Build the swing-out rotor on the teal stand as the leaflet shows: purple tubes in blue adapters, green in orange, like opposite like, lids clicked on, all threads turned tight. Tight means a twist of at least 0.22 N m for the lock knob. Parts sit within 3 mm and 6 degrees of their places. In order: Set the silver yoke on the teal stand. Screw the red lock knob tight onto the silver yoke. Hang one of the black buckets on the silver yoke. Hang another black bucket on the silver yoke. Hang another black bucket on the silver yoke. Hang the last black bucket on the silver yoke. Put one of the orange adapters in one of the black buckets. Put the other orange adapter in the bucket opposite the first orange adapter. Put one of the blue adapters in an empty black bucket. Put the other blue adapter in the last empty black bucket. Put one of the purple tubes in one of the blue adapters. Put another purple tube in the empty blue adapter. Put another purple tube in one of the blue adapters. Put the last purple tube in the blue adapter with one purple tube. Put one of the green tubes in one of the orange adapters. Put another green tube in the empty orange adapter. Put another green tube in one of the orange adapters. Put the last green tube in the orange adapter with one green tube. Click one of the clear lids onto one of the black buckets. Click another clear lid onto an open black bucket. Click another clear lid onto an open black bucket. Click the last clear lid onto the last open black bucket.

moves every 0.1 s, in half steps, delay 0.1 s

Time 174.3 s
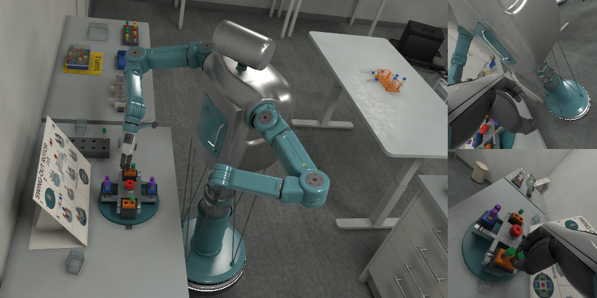C539 R456796567497600497488496401011t516533624i521561625m504558626e450734663 L539776523500600500512500401053t515487624i521419625m504419625e607716483

R500474500t500494500i500506500m500509500
R498448503t500498500i500503500m500504499
R486432522t500495500i500506500m500507499
R473432545i500502500
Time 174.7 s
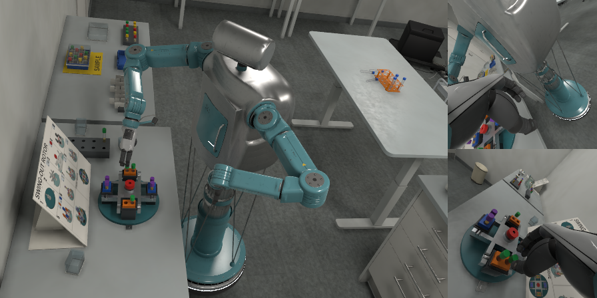C539 R456789568497600497488496401021t515529624i521566625m504565625e449731664 L539776523500600500512500401053t515487624i521419625m504419625e607716483

R455456571501500498500e503458571
R441490593502500497500e512470585
R432512604502500497500
R432520607502500497500
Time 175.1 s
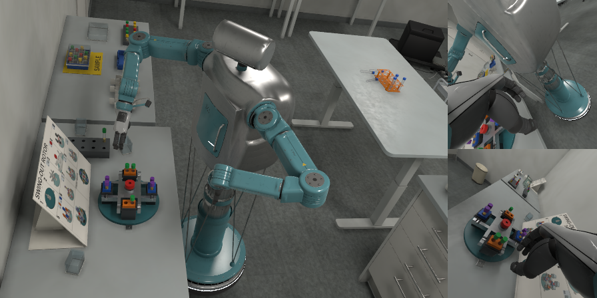C539 R446782584498600497488497401027t515526624i521568625m504568625e450723678 L539776523500600500512500401053t515487624i521419625m504419625e607716483

R432524607
R434524605504500498500
R435524604
R437524598
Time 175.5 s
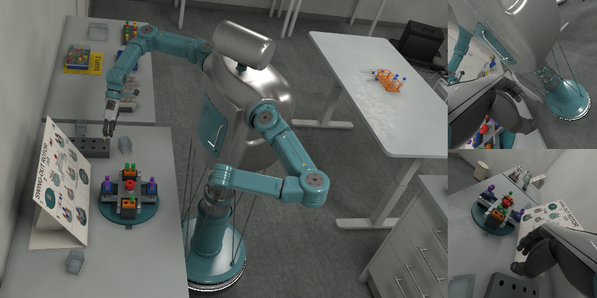C539 R432787607499600499488499401027t515526624i521568625m504568625e456723695 L539776523500600500512500401053t515487624i521419625m504419625e607716483

R451522576501500498500
R469522550
R484516523e504498505
R494510508
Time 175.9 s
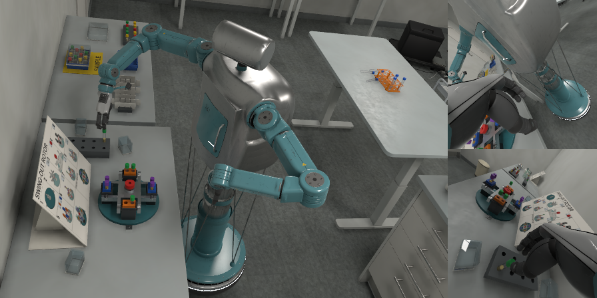C539 R423792621500600499488500401027t515526624i521568625m504568625e461723703 L539776523500600500512500401053t515487624i521419625m504419625e607716483

hold
hold
hold
R502510497
R505518496502500501500
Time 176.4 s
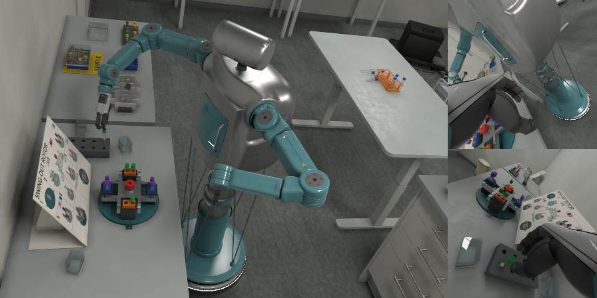C539 R422792621500600500488500401027t515526624i521568625m504568625e461723702 L539776523500600500512500401053t515487624i521419625m504419625e607716483

R504524498
R501522498t500503500i500498500m500498500
R500524500t500505500i500495500m500496500
R500522500t500505500
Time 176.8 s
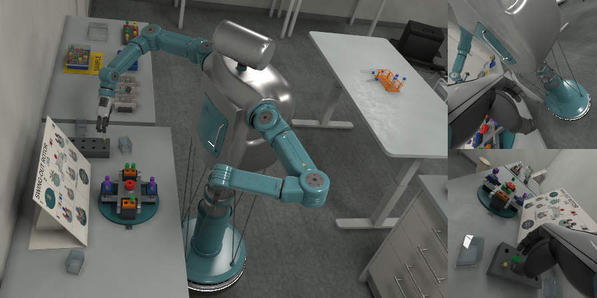C539 R423796621500600500488500401027t515526624i521567625m504568625e460725701 L539776523500600500512500401053t515487624i521419625m504419625e607716483

R500514500t500505500i500495500m500496500
Rt500504500i500495500m500496500
Rt500504500i500495500m500496500
Rt500504500i500495500m500496500
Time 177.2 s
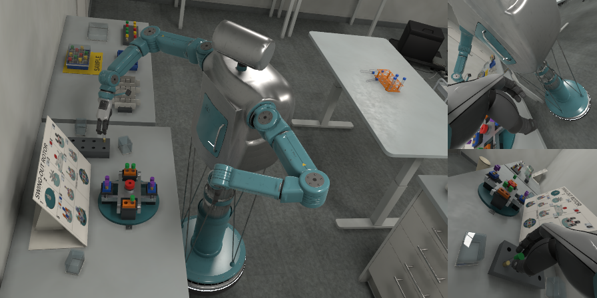C539 R423799621500600500488500401015t516532624i521561625m504563625e460726701 L539776523500600500512500401053t515487624i521419625m504419625e607716483

Rt500502500i500498500m500496500
Rt499500500m500498501
Rt500506498i499495498m500500499
Rt501512496i499492497m500499499
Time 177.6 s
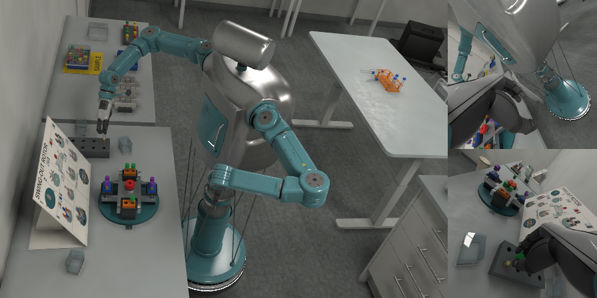C539 R423799621500600500488500401011t515533625i521559626m504559625e460726701 L539776523500600500512500401053t515487624i521419625m504419625e607716483

hold
R500486500m501497499
R500462500
R500428500
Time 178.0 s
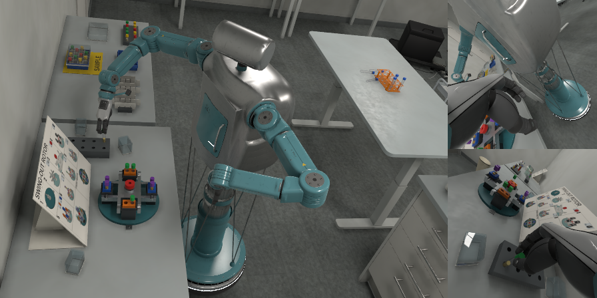C539 R423799621500600500488500401009t515535624i521558625m504560625e460726701 L539776523500600500512500401053t515487624i521419625m504419625e607716483

R501398498
R505386484e498460503
R513392457t502511496i499491497m500496498
R523418427t502513496
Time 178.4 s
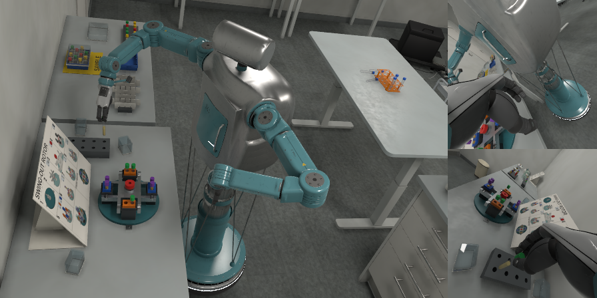C539 R423780620499600500488500401009t515535624i521558625m505560625e461719704 L539776523500600500512500401053t515487624i521419625m504419625e607716483

R533448402498500499500t502510498i500493498m500497499
R538474385t502510497
R540494379e459494413
R540504379497500500500e464494406
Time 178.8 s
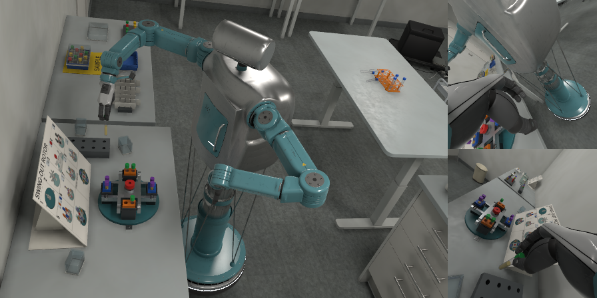C539 R430767601500600500488500401008t515535624i522558626m504560625e454716693 L539776523500600500512500401053t515487624i521419625m504419625e607716483

R543506379i499492497m500496498
R546506381t502511496i499491496
R548508383497500500500t502513496i499490496m500495498
R551508382t502514495e494504394
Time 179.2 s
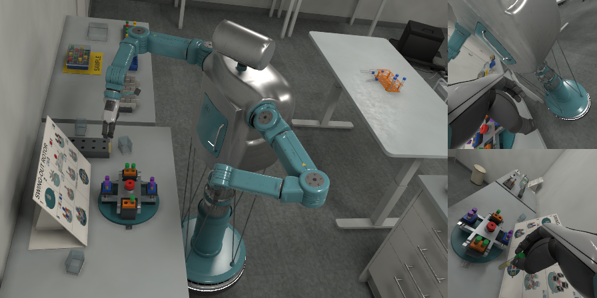C539 R439768576500600499488499401008t515536624i522557625m504559625e448716672 L539776523500600500512500401053t515487624i521419625m504419625e607716483

R552508384496500502500e502502390
R554508385e510504389
R557508384497500500500e519508391
R557508387497500500500e528508388
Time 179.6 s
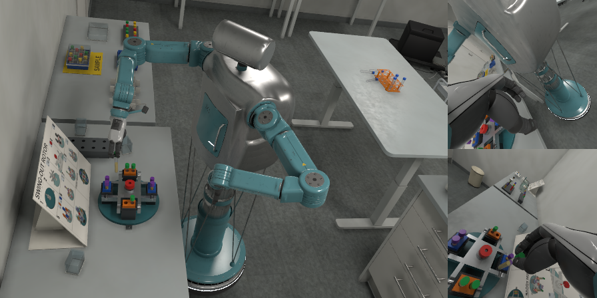C539 R449770551499600498488498401007t515536624i522557625m504559625e448716648 L539776523500600500512500401053t515487624i521419625m504419625e607716483

R554508390e537508397
R544516413497500500500e536512417
R528528444
R512530471
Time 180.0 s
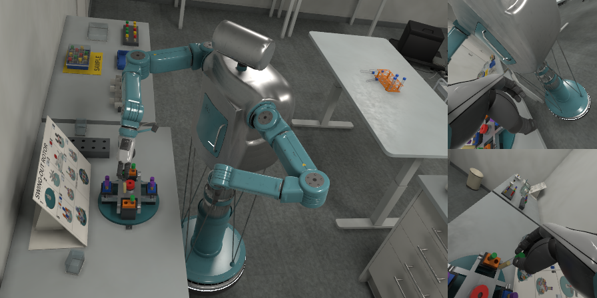C539 R461772529500600497488497401007t515536624i522557625m504559625e455718626 L539776522500600500512500401053t515487624i521419625m504419625e607716483

R503520490t502511496i499492497
Rt502509497i499494498m500496498
R499502502
R499502502499500502500
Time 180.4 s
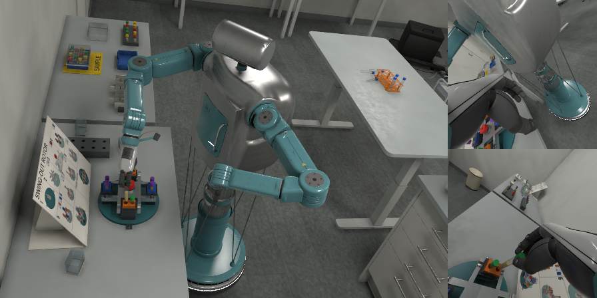C539 R462776525500600496488496401007t516536624i522557625m504559625e457721623 L539776523500600500512500401053t515487624i521419625m504419625e607716483

Rm501497499
R500500500
hold
R500504500501500498500
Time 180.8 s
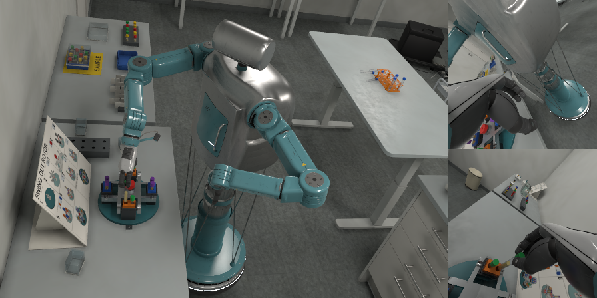C539 R462776525499600496488496401008t516536624i522557625m504559625e457721623 L539776523500600500512500401053t515487624i521419625m504419625e607716483

R500510500
R502526501
R500542500
R500558500
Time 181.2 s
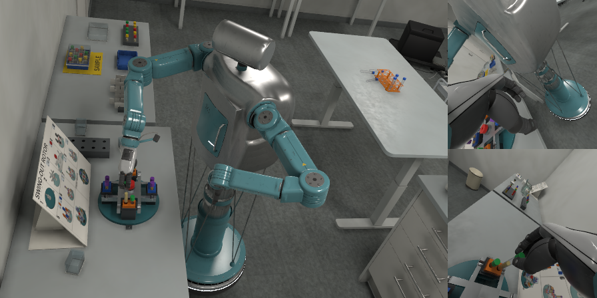C539 R462779525500600496488496401008t516536624i522557625m504559625e457722623 L539776523500600500512500401053t515487624i521419625m504419625e607716483

R500566500
R503564500
R500554500
R500532500
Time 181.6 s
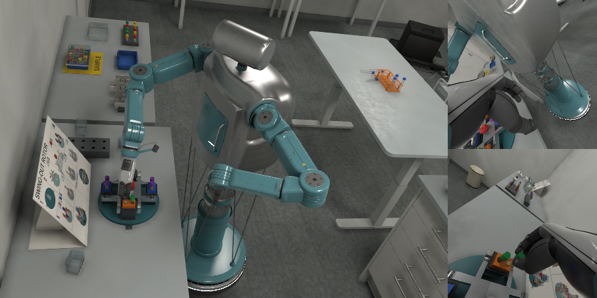C539 R462792525500600496488496401008t516536624i522557625m504559625e459730622 L539776523500600500512500401053t515487624i521419625m504419625e607716483

hold
hold
hold
Rt500504499i499497499m500498499
R500502500t501500500i500499500m500499500
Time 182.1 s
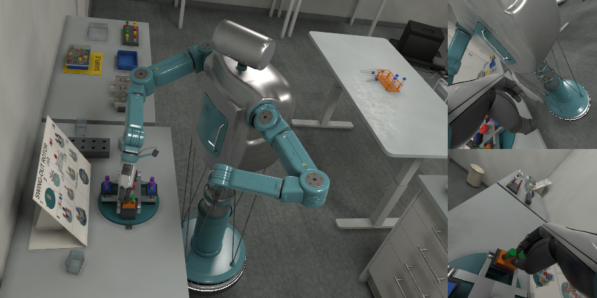C539 R462796525500600496488496401008t516536624i522557625m504559625e460732622 L539776523500600500512500401053t515487624i521419625m504419625e607716483

Rt500499500i500501500m500501500e498492496
Rt500499500i500502500m500502500
Rt500498500i500503500m500503500
R500496500t500497500i500503500m500503500
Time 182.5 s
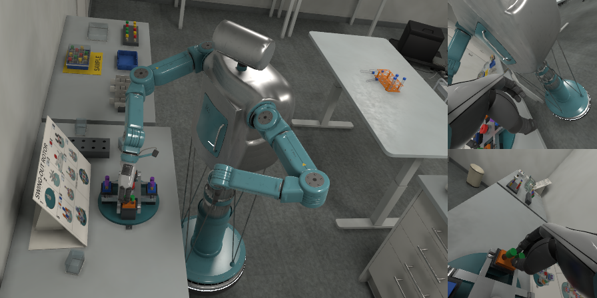C539 R462796525500600496487496401011t516534624i522559625m504560625e460731621 L539776523500600500512500401053t515487624i521419625m504419625e607716483

R499474502t500495500i500506500m500505500
R497448508502498501500t499498500i500503500m500502500
R494432531502494501500t499493500i499508500m500507500
R489434557501488498500t499489500i499511500m500511500
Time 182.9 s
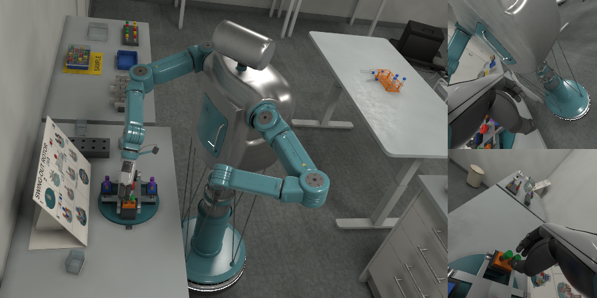C539 R462791526499600497488497401020t516530624i522564625m504565625e458729622 L539776523500600500512500401053t515487624i521419625m504419625e607716483

R483458591501482498500t500483500i499516500m500516500
R479486615501478498500t500481500i500518500m500517500e460486608
R477506624501476498500t500483500i500516500m500516500e468494617
R478516627503476500500m500510500e479500618
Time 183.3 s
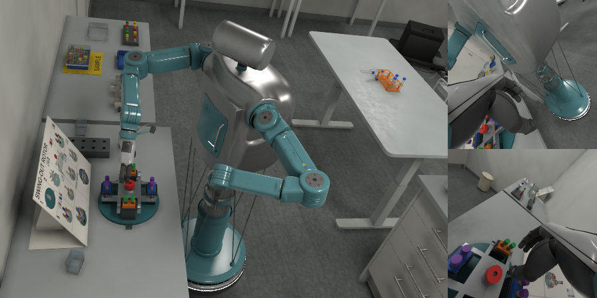C539 R458781546500600497502497400056t515512624i521582626m504583625e449723646 L539776523500600500512500401053t515487624i521419625m504419625e607716483

R478524627503476500500t500494500i500505500e489506615
R478524627503476500500
R479524625501476498500
R479522625502476497500
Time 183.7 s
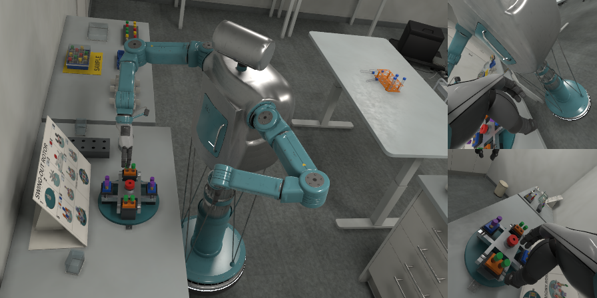C539 R454786572499600498519498402072t515503624i521590626m504590625e448724670 L539776523500600500512500401053t515487624i521419625m504419625e607716483

R478522627504476498500
R478522627503474500500
R476522626503474500500e534498590
R477526624503476500500e536496578
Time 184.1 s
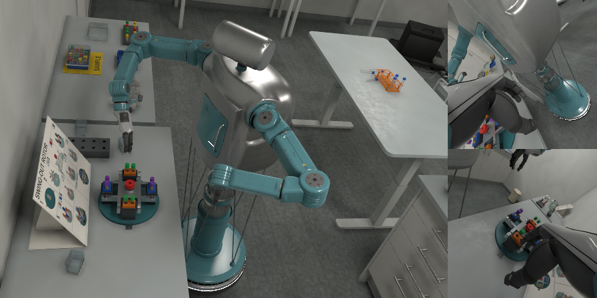C539 R450789595500600498533498406072t515503624i521590626m504590625e452726686 L539776523500600500512500401053t515487624i521419625m504419625e607716483

R479542615503478500500e534502564
R483556598501482498500e527510544
R489560563501488498500
R494556531
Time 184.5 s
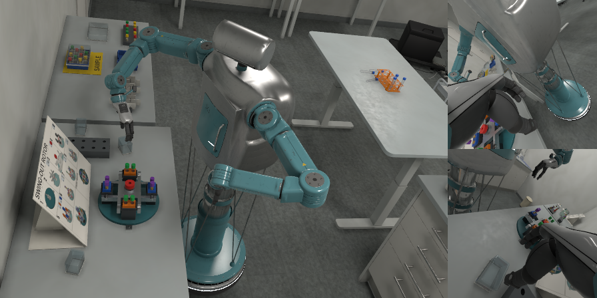C539 R445799621500600499549499413072t515503624i521590626m504590625e460727700 L539776523500600500512500401053t515487624i521419625m504419625e607716483

R498540509502498501500
R499518502
R500506500
hold
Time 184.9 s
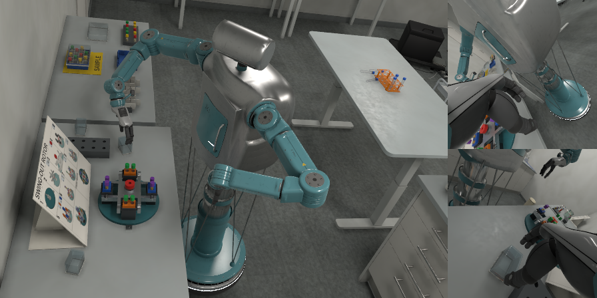C539 R445805623500600499550499413072t515503624i521590626m504590625e460729700 L539776523500600500512500401053t515487624i521419625m504419625e607716483

hold
hold
R500520500500498500500
R500540500500496500500t500504500i500498500m500497500
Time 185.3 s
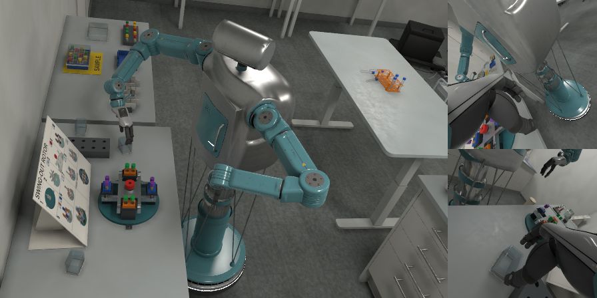C539 R445807623500600500550500414072t515503624i521590626m504590625e460730699 L539776523500600500512500401053t515487624i521419625m504419625e607716483

R500550500500496500500t500509500i500493500m500492500
R501548498502496501500t500513500i500489500m500488500
R501530498t500512500i500489500m500489500
Rt500505500i500498500m500499500
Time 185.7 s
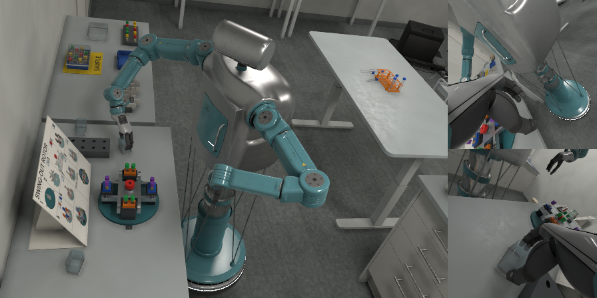C539 R445816622500600500553500415058t515510624i521583626m504582625e459734696 L539776523500600500512500401053t515487624i521419625m504419625e607716483

R499504502500500500500t501516498i500493499m500498499
Rt502528495i500486498m500494498
Rt502529495i499484498m500492499
Rt501530494i499480497m500488498
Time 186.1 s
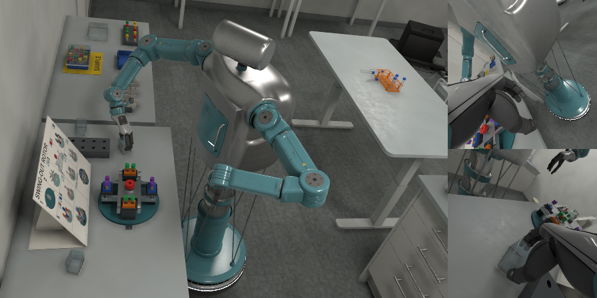C539 R445816623500600500553500415055t516512624i521583625m504583625e459734696 L539776523500600500512500401053t515487624i521419625m504419625e607716483

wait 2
R500476500
R501444498
R502406491500502500500e500456520
R510386480500504500500e498452516
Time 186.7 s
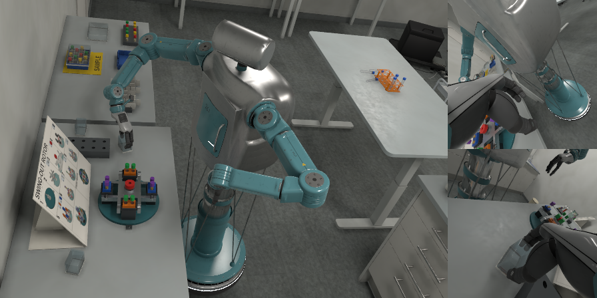C539 R445811622500600500553500415055t515512624i521582625m504582625e460732698 L539776523500600500512500401053t515487624i521419625m504419625e607716483

R524390453500508500500e492458501
R540412425501512498500
R551438401500516497500
R556460389498518499500
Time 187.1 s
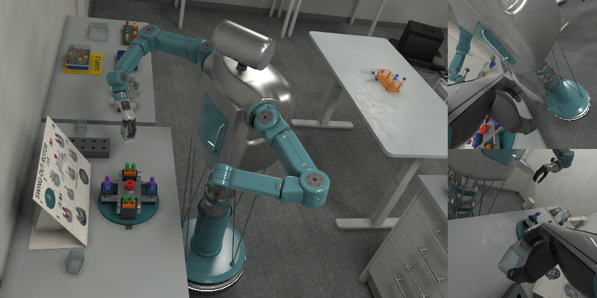C539 R451788611500600501547501412055t515512624i521582625m504582625e456723695 L539776523500600500512500401053t515487624i521419625m504419625e607716483

R559472384500520500500e462490418
R562478384500520500500
R562480384498520499500
R562480384498522499500
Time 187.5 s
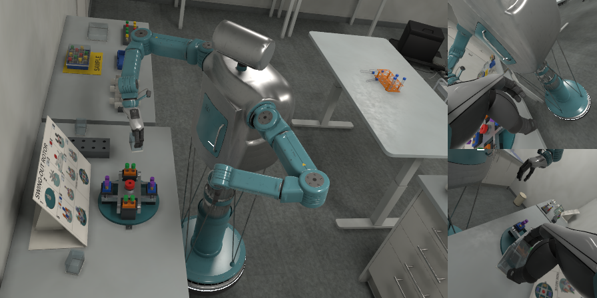C539 R462782589500600501536501407055t515512624i521582625m504582625e450722681 L539776523500600500512500401053t515487624i521419625m504419625e607716483

R561478382498522499500
R561480382500520500500
R557484387500520500500e507496379
R550492400497518500500e516500391
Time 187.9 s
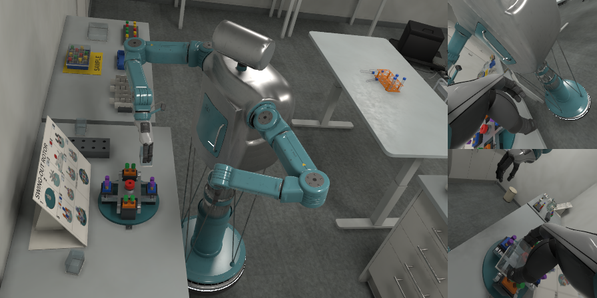C539 R475778565500600501522501402055t515512624i521582625m504582625e447722656 L539776523500600500512500401053t515487624i521419625m504419625e607716483

R535514431497512500500e516512427
R518532463498508499500
R505528486
R500516497
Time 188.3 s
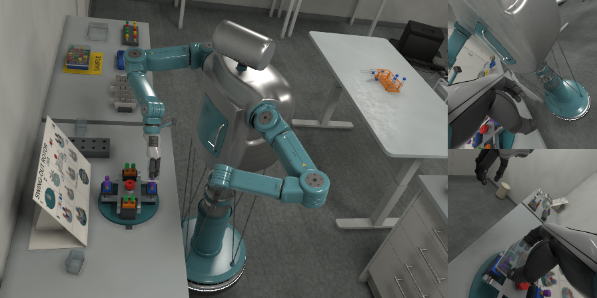C539 R483780549501600501513501401055t515512624i521582625m504582625e450723640 L539776522500600500512500401053t515487624i521419625m504419625e607716483

R497506500
R499504502
hold
hold
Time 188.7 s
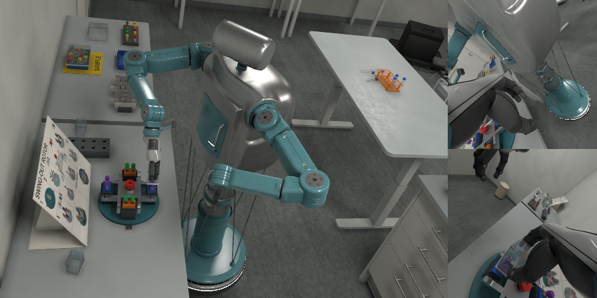C539 R483782549501600500512500401055t515512624i521582625m504582625e450725639 L539776523500600500512500401053t515487624i521419625m504419625e607716483

hold
R500504500502496501500
R500512500500494503500
R500524500500494503500
R500538500
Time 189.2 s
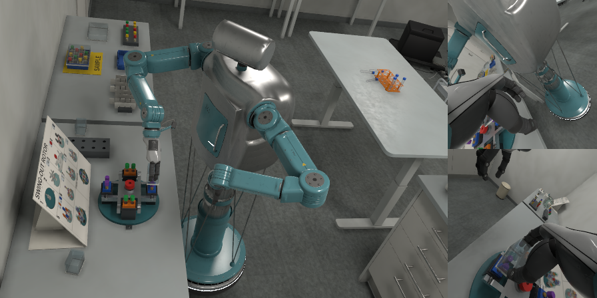C539 R483783549500600501514501401055t515512624i521582625m504582625e451725639 L539776523500600500512500401053t515487624i521419625m504419625e607716483

R500550500
R499554502
R500544500
R500528500
